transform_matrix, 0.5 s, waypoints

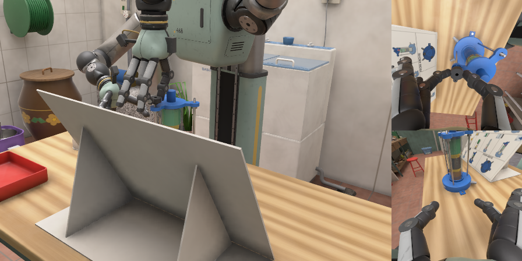R 433 93 95, 6 94 -35, 100 -6 0, 70, tips 0 -45 145, 23 101 130, 0 43 147, -23 102 129. L 501 311 214, 0 0 -100, -96 -29 0, 20, tips 0 20 144, 23 -89 140, 0 -18 146, -23 -78 145. Camera 969 977 438, -62 -70 -35, -75 66 2
right matrix: 0.019 0.998 0.061 0.433 0.347 -0.064 0.935 0.093 0.938 0.003 -0.348 0.095; gripper: 0.070; thumb: 0.000 -0.045 0.145; index: 0.023 0.101 0.130; middle: 0.000 0.043 0.147; ring: -0.023 0.102 0.129
left matrix: 0.294 -0.956 -0.002 0.501 -0.956 -0.294 -0.002 0.311 0.001 0.002 -1.000 0.214; gripper: 0.020; thumb: 0.000 0.020 0.144; index: 0.023 -0.089 0.140; middle: 0.000 -0.018 0.146; ring: -0.023 -0.078 0.145

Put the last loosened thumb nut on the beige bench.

right matrix: 0.019 0.998 0.062 0.433 0.348 -0.064 0.935 0.092 0.937 0.003 -0.348 0.095; index: 0.023 0.103 0.129; ring: -0.023 0.103 0.130
left matrix: 0.178 -0.984 -0.005 0.500 -0.984 -0.178 -0.002 0.328 0.001 0.005 -1.000 0.221; gripper: 0.005; thumb: 0.000 0.009 0.140; index: 0.023 -0.090 0.140; middle: 0.000 0.002 0.138; ring: -0.023 -0.079 0.145
